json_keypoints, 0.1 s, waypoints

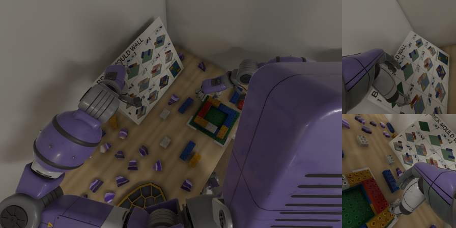R 479 -114 100, 6 -2 -100, 33 94 0, 49, tips 15 15 125, 24 79 126, 7 78 125, -10 40 66. L 534 209 278, 25 -4 -97, -95 17 -26, 71, tips 15 -4 124, 24 -90 125, 6 -90 126, -10 -40 66. Base. Camera 197 125 769, 35 -7 -94, -27 -96 -2
{"right": {"points": [472.8, -112.0, 220.2, 468.0, -146.5, 100.3, 490.9, -81.5, 100.5], "thumb": [15.2, 14.7, 124.7], "index": [23.8, 78.5, 125.7], "middle": [6.6, 78.5, 125.3], "ring": [-9.7, 40.0, 65.6]}, "left": {"points": [503.8, 214.1, 394.0, 491.2, 216.6, 266.3, 577.6, 201.0, 289.8], "thumb": [14.8, -4.1, 124.3], "index": [23.7, -90.0, 125.5], "middle": [6.1, -90.2, 125.7], "ring": [-9.8, -40.4, 65.6]}, "base": [0.0, 0.0, 0.000]}

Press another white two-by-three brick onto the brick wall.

{"right": {"points": [538.3, -121.6, 184.3, 513.9, -146.0, 64.3, 563.4, -98.5, 64.2], "thumb": [15.4, 14.4, 124.9], "index": [23.8, 78.6, 125.3], "ring": [-9.7, 40.0, 65.7]}, "left": {"points": [503.5, 214.2, 394.0, 490.3, 216.8, 266.3, 577.6, 200.5, 289.9], "thumb": [14.7, -4.0, 124.3], "index": [23.7, -90.3, 125.5], "middle": [6.2, -91.4, 126.3], "ring": [-9.9, -40.7, 65.2]}, "base": [-0.1, -0.1, 0.000]}
